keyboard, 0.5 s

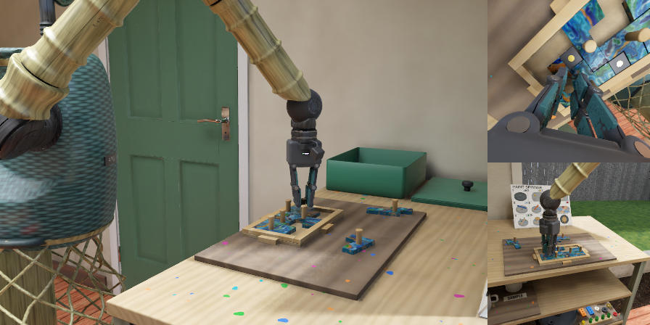R 148 307 1157, 0 100 -1, -100 0 -5, 17. Base. Camera 370, 0 18 98, 100 1 0

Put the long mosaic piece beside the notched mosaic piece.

> d51 r27 w3 z40
